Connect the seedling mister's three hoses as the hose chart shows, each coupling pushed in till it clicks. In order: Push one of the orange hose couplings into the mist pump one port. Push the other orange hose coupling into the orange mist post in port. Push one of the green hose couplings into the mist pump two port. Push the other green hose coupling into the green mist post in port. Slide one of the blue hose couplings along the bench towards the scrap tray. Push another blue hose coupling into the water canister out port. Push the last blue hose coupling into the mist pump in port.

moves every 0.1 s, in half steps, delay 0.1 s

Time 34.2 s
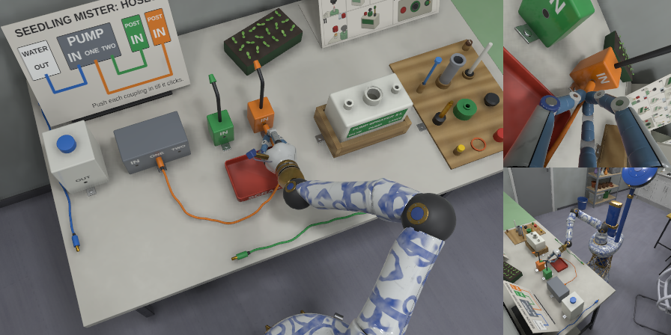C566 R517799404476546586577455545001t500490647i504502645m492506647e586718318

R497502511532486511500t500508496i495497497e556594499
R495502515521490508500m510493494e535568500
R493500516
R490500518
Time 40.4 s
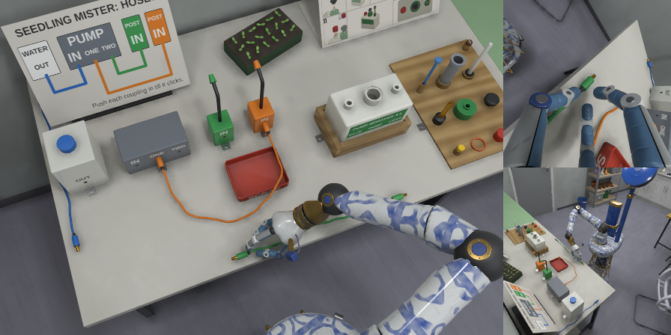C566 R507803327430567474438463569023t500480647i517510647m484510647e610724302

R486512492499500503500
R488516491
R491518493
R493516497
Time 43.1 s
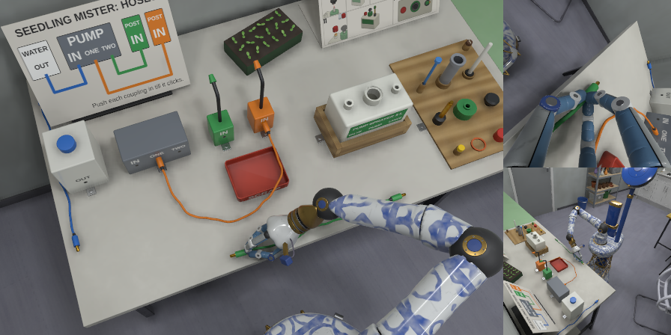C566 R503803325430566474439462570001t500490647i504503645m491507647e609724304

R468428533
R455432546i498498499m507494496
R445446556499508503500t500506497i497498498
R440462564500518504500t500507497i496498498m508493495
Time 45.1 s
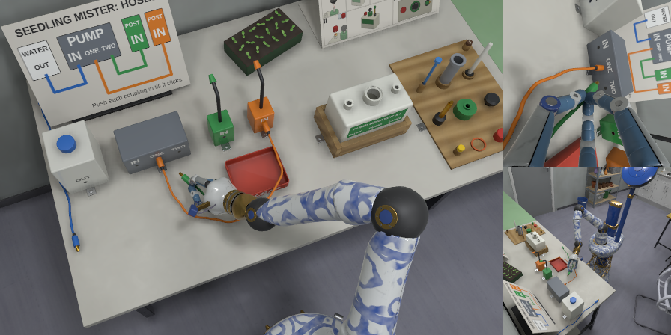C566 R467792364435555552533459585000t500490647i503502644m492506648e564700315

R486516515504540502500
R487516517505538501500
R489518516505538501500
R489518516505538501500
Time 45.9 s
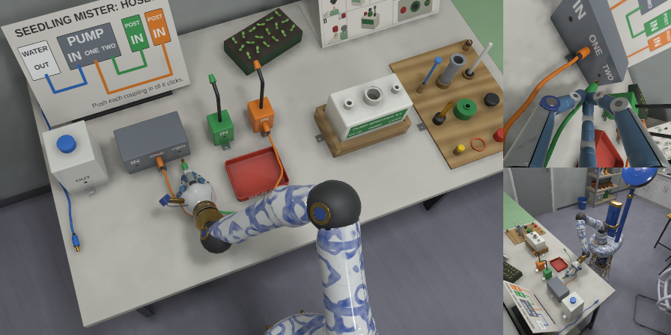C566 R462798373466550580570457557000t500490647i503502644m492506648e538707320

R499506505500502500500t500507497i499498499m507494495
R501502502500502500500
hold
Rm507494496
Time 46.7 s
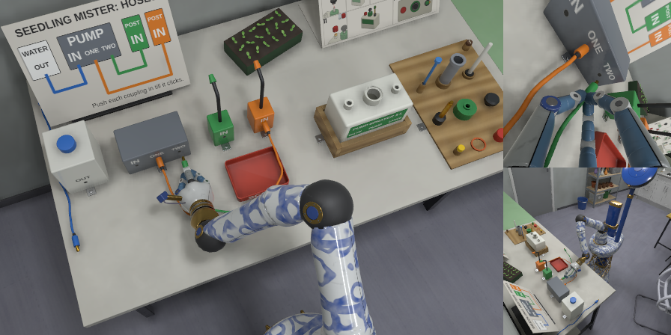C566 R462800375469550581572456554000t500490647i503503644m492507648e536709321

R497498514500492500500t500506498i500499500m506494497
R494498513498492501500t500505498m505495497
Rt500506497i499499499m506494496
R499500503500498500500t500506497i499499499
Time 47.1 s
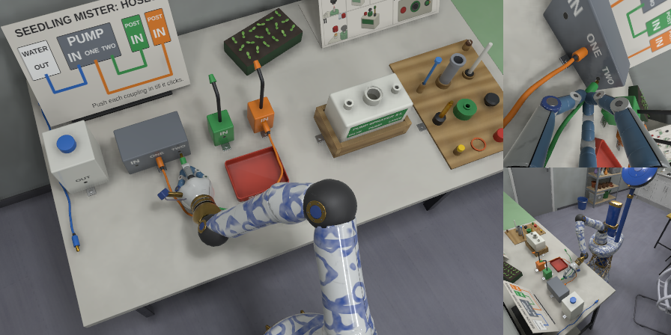C566 R461800377465550579569457558000t500490648i503503645m492507648e538709321

hold
hold
hold
R499500503
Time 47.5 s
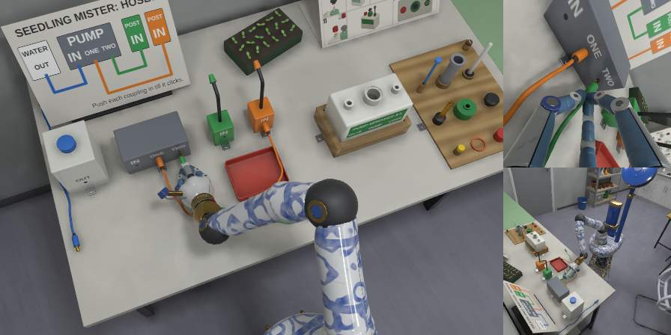C566 R460800378464550579568456559001t500490647i504503645m492507648e538709322

R499502505
R497502507
R495500508
R497500507
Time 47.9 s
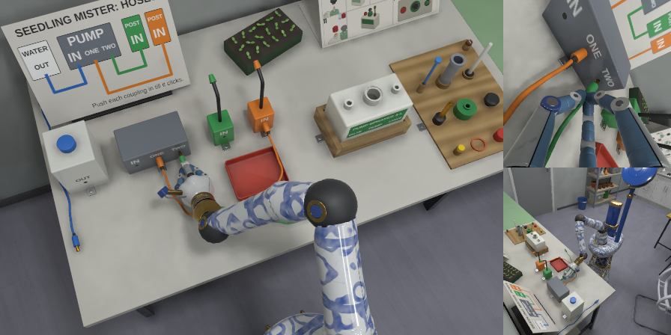C566 R460800379464550579568456559001t500490647i504503645m492507648e538709322

R499500505
R499498505
hold
R499498503i499499500
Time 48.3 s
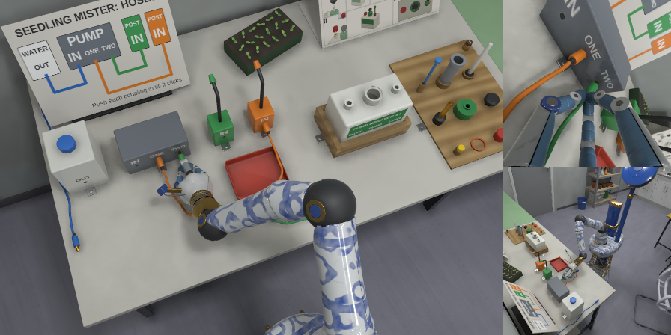C566 R460800380464550579568457559001t500490647i504503645m491507648e538710322

R499500503
Rt500507497i498498499m508494496
Ri497497498m508493495
Rt500508496i496497497m509493494
Ri497497498
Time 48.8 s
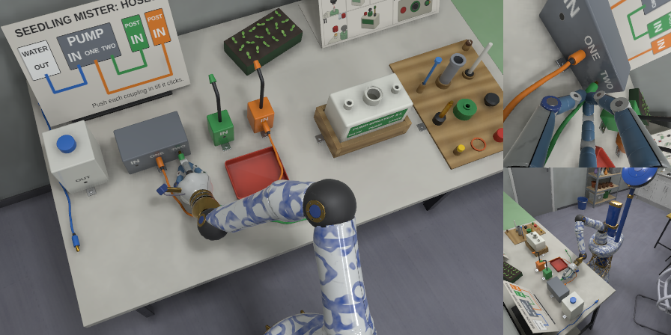C566 R459800380464550579568457559000t500491647i503503645m492507648e538710322

R499498505i497497498m509493495
R498498508503500501500
R498500508512502504500
R498504508521504508500
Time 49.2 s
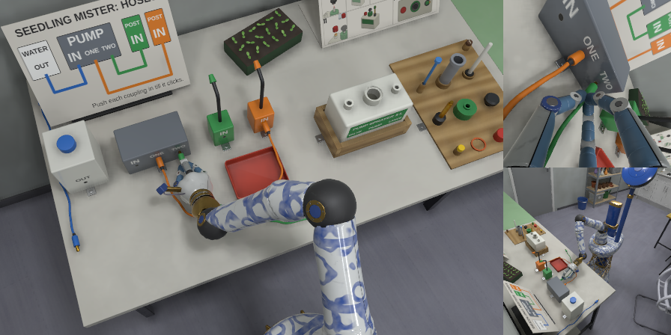C566 R459800380464550579568456559000t500491647i502502644m492507648e538710322

R496504509525506511500
R495504508526506512500
R497502507529506513500
R496504509526506512500
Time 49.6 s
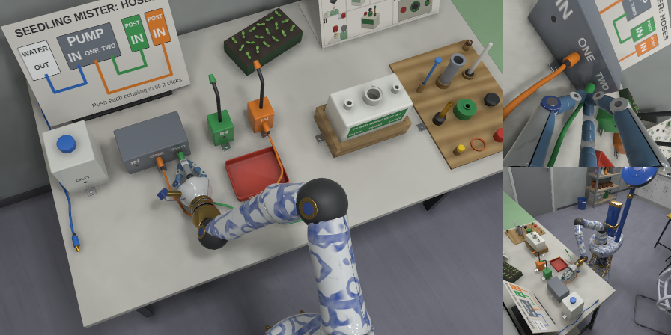C566 R459800381464534587573453549000t500491647i502502644m492507647e535717325

R497504514517504509500t500509496i497497498m510492494
R496500516
R494498520
R493498523
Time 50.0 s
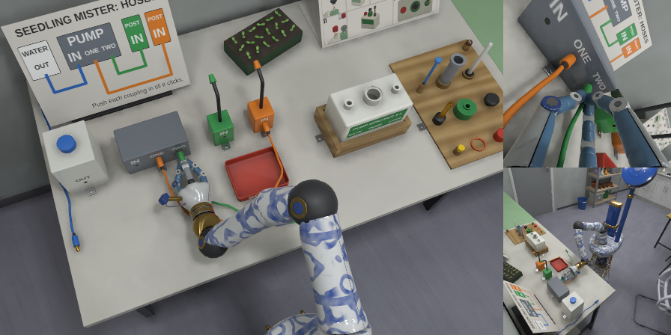C566 R459800382465522591577452542000t500491647i502501644m493507647e532723327

R493500523
R493500523
R492500526
R491500528
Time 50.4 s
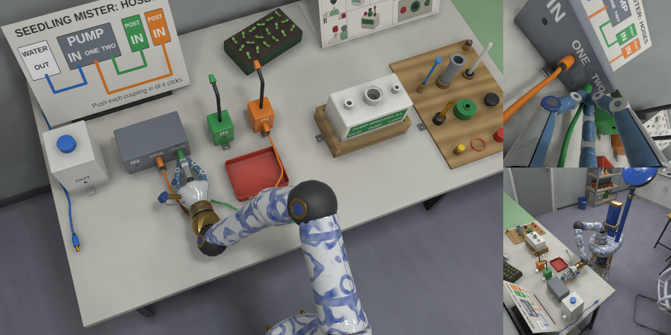C566 R458800383465522591577451541000t500491647i501501644m493507647e532724327

R491500531503500501500
R489500532
R489500532
hold
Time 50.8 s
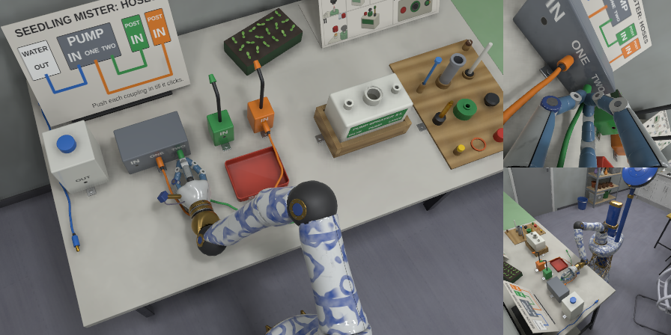C566 R458800383465522591577451541000t500491647i501501643m492507646e532724327

hold
R497502514e505508504
R501502497e507504503
R505502492e504502502
R507500491500500500500m509492495e503500501
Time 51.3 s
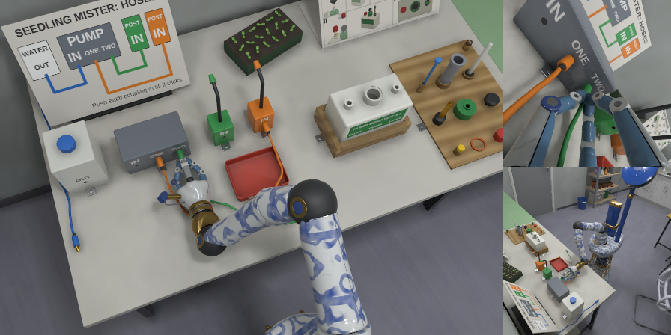C566 R458800383465521591577451541000t500491647i501501644m493507647e532724328

R505500492493500497500t500504497i501501500m504495496
R501498495485500495500t500496499i509505502m496499499
R501496497478500490500t500490499i513508502m490502499
R501494497473500490500i513508503m490502500
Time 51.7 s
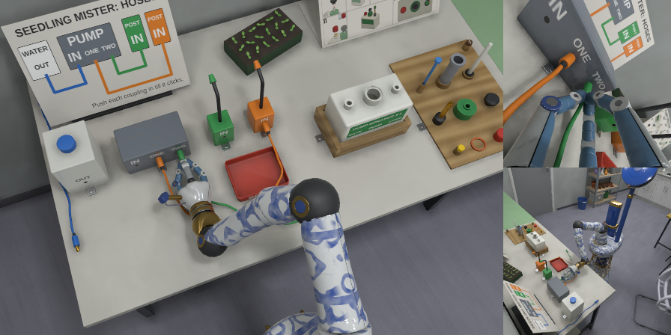C566 R459800382465526590576452543000t500490647i504502644m493507647e533721327

R501490497481500492500m490503500
R502486496m495502501
R505478492497502499500m499501500
R511470487498506501500
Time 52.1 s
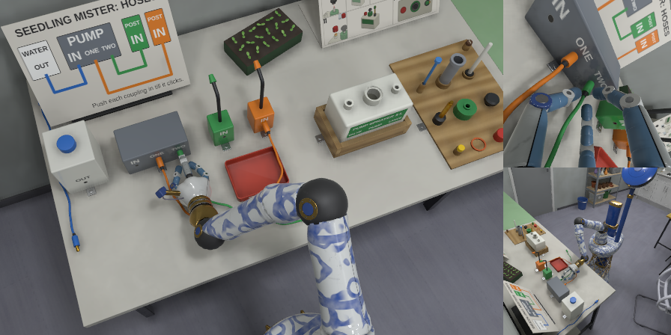C566 R459799381467539586574453549022t500481646i516509647m482510646e535714324

R520462483497514499500
R528460481497522499500
R538464477495530499500
R544470476495536499500m501500500
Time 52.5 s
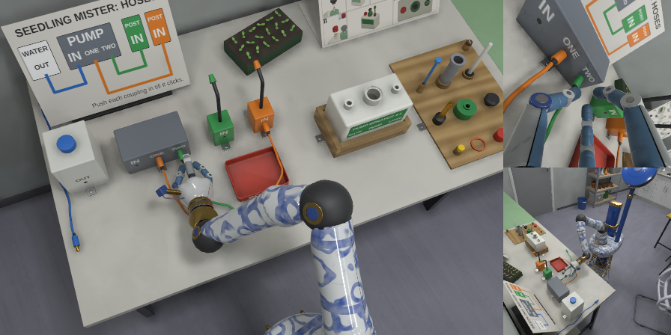C566 R464791377475540588578454543022t500481646i516510647m483510646e536707320

R548476476495540499500e491482485
R553482475495540499500
R556486476493540500500
R556488476493540500500
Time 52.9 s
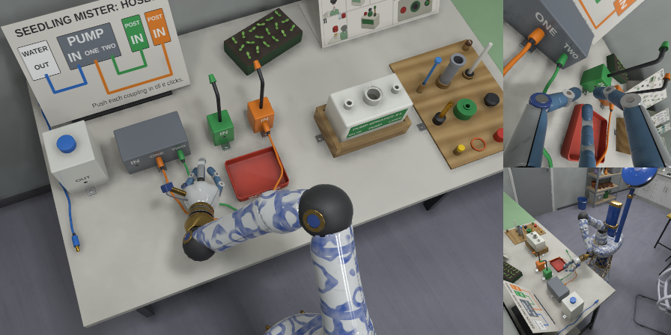C566 R474786372499544590587456523022t500481646i516510647m483510646e534702316

R557492478495540499500
R557494478496542500500
R556496476494542501500e499502503
R557496478494540501500
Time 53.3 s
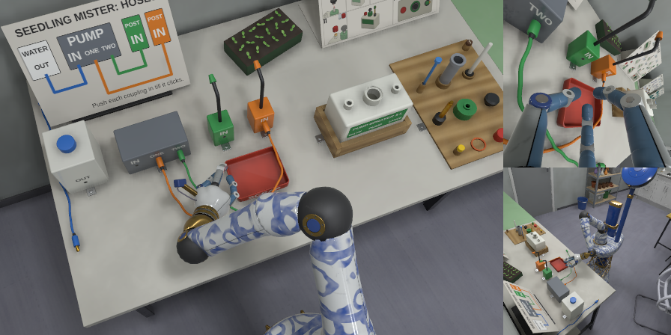C566 R487784367523548584590457500022t500481646i516510647m484510646e533700314

R559500478494540501500
R558500477495540503500
R557500478495540503500
R558500479495540503500
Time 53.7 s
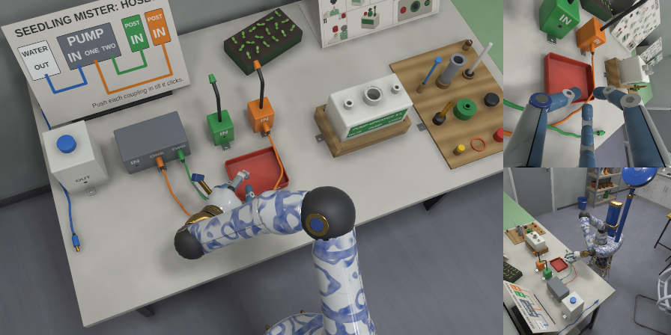C566 R500784362544553573588458477022t500481646i516510647m484510646e535700314

R558502479495540503500e516506507
R558504479495540503500
R558508479495540503500
R559510478496540505500
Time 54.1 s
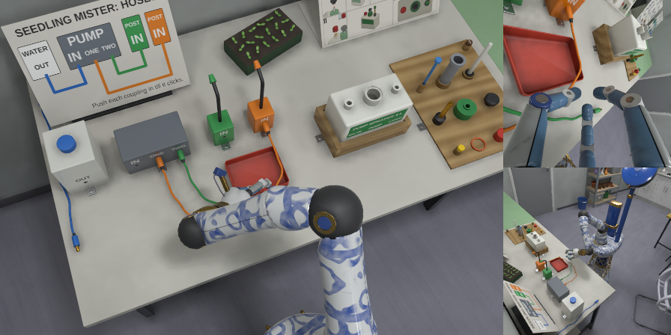C566 R513785357561557555579459455022t500481646i516510647m484510646e538700315

R558512479496540505500
R558516479496540505500
R554522481498538504500e527514514
R552526482499538505500
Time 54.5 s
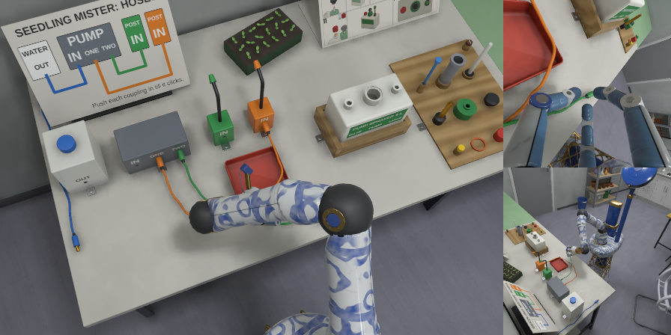C566 R525788351572560534564460435022t500481646i516510647m484510646e543700316

R548532487499538505500
R543538490499536505500
R535542493499528505500
R528542497498522504500
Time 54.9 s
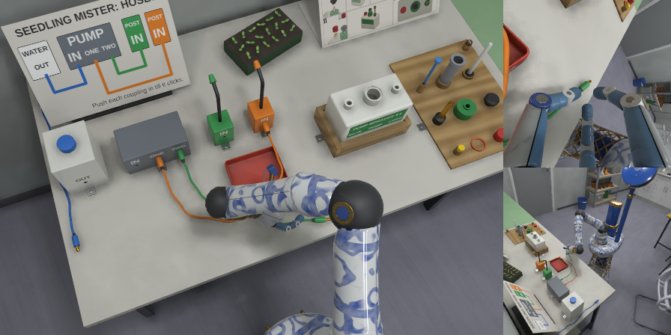C566 R536795348576563513546462420022t500481646i516510647m484510646e548704319

R518532499499514503500
R510520501
R504508500
R502502499500500500500
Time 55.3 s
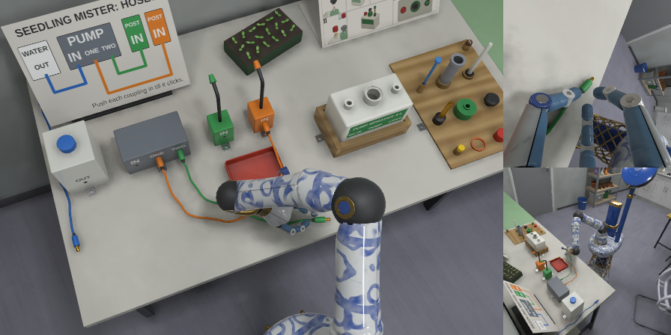C566 R540802347576565504537462415022t500481646i516510647m484510646e551708322

R500500500
hold
R500500500
R504504500e508506505
R509510499
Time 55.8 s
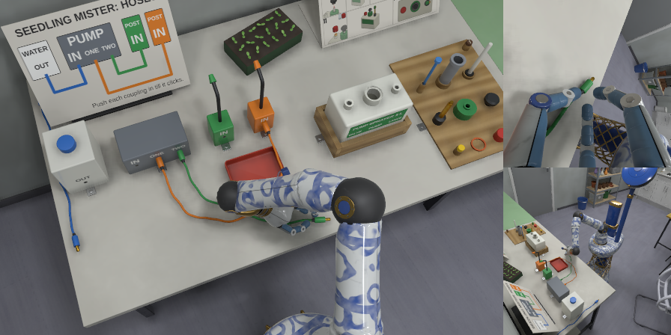C566 R541802347576565504537462415022t500481646i516510647m484510646e551708322

R512516500
R512518500
R509518499
R509518499
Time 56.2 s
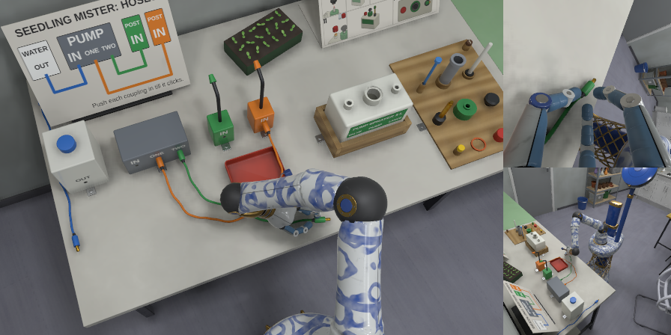C566 R543805347576565504537462415022t500481646i516510647m484510646e552710323

R504514500
R503510501
hold
hold
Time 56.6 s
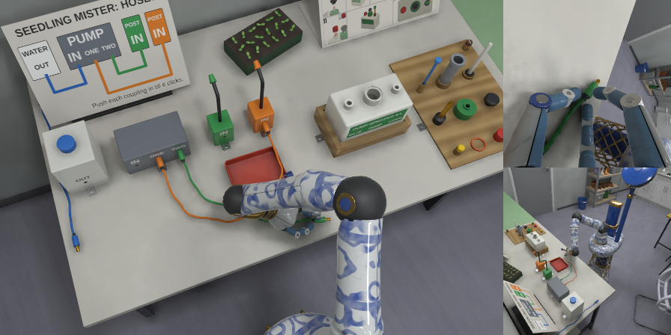C566 R544808347576565504537462415022t500482646i516510647m484510646e552712324

Rt500499501
Rt500498501
Rt500501501i498498500m502499500
R501502497500498500500t500504501i496497500m504498500
Ri496497500
R501502497t500504500i495498500m504497500
R502504499t500505500i495498500m504497500
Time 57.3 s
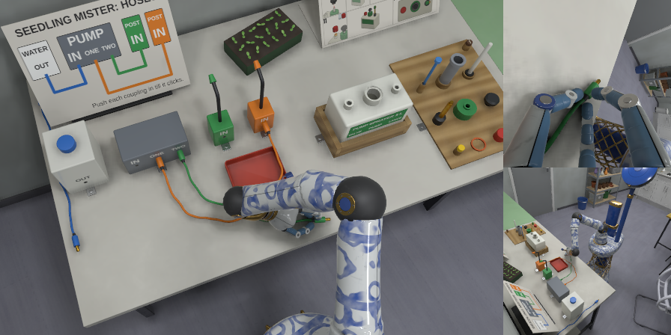C566 R544809347576565505538462416015t500486647i514507647m486508646e552712324

Rt500505500i495498500m504497500
R500504500t500504500i495497500m500499500
Rt500501500i498498499m501498499
Rt500505498i493495496m506495497
